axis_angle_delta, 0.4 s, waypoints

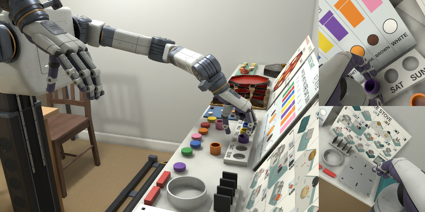R 460 -333 301, 0 0 -100, 100 0 0, 96, tips 15 -12 123, 21 106 124, 4 106 125, -13 107 122, -28 104 102. L 726 90 58, 0 0 -100, -100 0 0, 41, tips 15 -19 124, 23 -75 125, 6 -75 125, -10 -40 62, -22 -40 56. Base. Camera 848 -796 459, -38 87 -33, 92 38 -5

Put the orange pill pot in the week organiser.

right position: 0.0 0.0 0.0
left position: -5.7 -5.8 -0.1; rotation: 0.28 0.96 0.04 0.1; gripper: 4.1; thumb: 0.0 0.0 0.0; index: 0.0 0.0 0.0; middle: 0.0 0.0 0.0; ring: 0.0 0.0 0.5; little: 0.1 0.0 0.3
base: 0.0 0.0 0.0
